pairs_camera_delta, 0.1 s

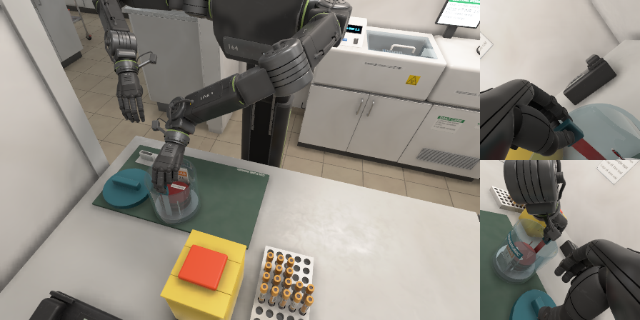R -289 -134 795, 4 82 57, 26 54 -80, 42, tips 13 12 104, 17 67 106, 3 67 105, -11 67 103, -23 69 92. L -200 70 705, -13 90 41, 19 -39 90, 5, tips 13 -31 104, 20 -48 106, 4 -49 106, -9 -36 47, -18 -35 43. Base. Camera 711, 2 -69 -72

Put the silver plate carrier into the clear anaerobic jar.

R: position x=+0 y=+0 z=+0 grip=+1 thumb thumb_x=+0 thumb_y=+0 thumb_z=+0 middle middle_x=+0 middle_y=+0 middle_z=+0 ring ring_x=+0 ring_y=+0 ring_z=+0 little little_x=+0 little_y=-1 little_z=+0 | L: position x=+1 y=+3 z=+3 rotation rx=-0.1 ry=-0.1 rz=+0.1 grip=-5 thumb thumb_x=+4 thumb_y=-20 thumb_z=-8 index index_x=-3 index_y=+13 index_z=-5 middle middle_x=+0 middle_y=+10 middle_z=-5 ring ring_x=+0 ring_y=+1 ring_z=+0 little little_x=+1 little_y=+1 little_z=+1
